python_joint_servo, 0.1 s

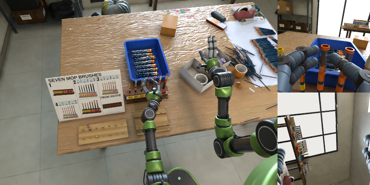R joints 25 5 131 0 -70 0, 598 -462 1159, 88 -41 26, -23 11 97, 126, tips 0 -75 146, 12 74 147, -12 74 147. L joints -29 16 79 82 -30 10, 689 -157 958, 94 -33 -2, -33 -94 0, 17, tips 0 18 145, 12 -16 147, -12 -16 147. Torso joints 583. Base. Camera 195 296 1912, 41 -32 -85, -57 -82 3
right.servo_j([0.437, 0.079, 2.284, 0.003, -1.227, -0.002])
right.gripper.move(0.126)
right.move_thumb(0.000, -0.075, 0.146)
right.move_index(0.012, 0.074, 0.147)
right.move_middle(-0.012, 0.074, 0.147)
left.servo_j([-0.513, 0.274, 1.371, 1.423, -0.530, 0.175])
left.gripper.move(0.017)
left.move_thumb(0.000, 0.018, 0.145)
left.move_index(0.012, -0.016, 0.147)
left.move_middle(-0.012, -0.016, 0.147)
torso.move(0.583)
base.move(0.000, 0.000, 0.000)

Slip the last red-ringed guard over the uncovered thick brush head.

right.servo_j([0.437, 0.079, 2.284, 0.002, -1.226, -0.002])
left.gripper.move(0.021)
left.move_thumb(0.000, 0.020, 0.145)
left.move_index(0.012, -0.019, 0.147)
left.move_middle(-0.012, -0.019, 0.147)
